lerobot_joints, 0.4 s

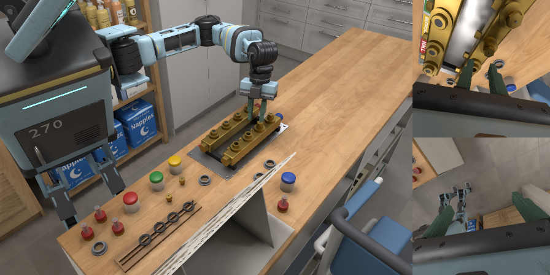R joints 40 132 6 116 -42 92 -157, 307 -394 345, 0 0 -100, 0 -100 0, 110. L joints 124 95 -95 105 -81 85 129, 394 525 122, 16 -18 -97, 87 49 5, 28. Torso joints 439. Base. Camera 989 -93 763, -62 43 -65, 59 80 -3
{"right_j1.pos": 39.7, "right_j2.pos": 132.5, "right_j3.pos": 6.0, "right_j4.pos": 116.4, "right_j5.pos": -42.3, "right_j6.pos": 92.0, "right_j7.pos": -157.0, "right_grip.pos": 100, "left_j1.pos": 124.0, "left_j2.pos": 95.0, "left_j3.pos": -95.0, "left_j4.pos": 104.8, "left_j5.pos": -80.6, "left_j6.pos": 85.0, "left_j7.pos": 129.2, "left_grip.pos": 26, "t1.pos": 438.7, "forward.pos": 0.0, "left.pos": 0.0, "turn_left.pos": 0.0}

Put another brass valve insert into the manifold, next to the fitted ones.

{"right_j1.pos": 39.7, "right_j2.pos": 132.5, "right_j3.pos": 6.0, "right_j4.pos": 116.4, "right_j5.pos": -42.3, "right_j6.pos": 92.0, "right_j7.pos": -157.0, "right_grip.pos": 100, "left_j1.pos": 122.3, "left_j2.pos": 91.5, "left_j3.pos": -93.2, "left_j4.pos": 114.1, "left_j5.pos": -82.5, "left_j6.pos": 85.8, "left_j7.pos": 124.3, "left_grip.pos": 29, "t1.pos": 438.7, "forward.pos": -0.1, "left.pos": 0.0, "turn_left.pos": 0.0}
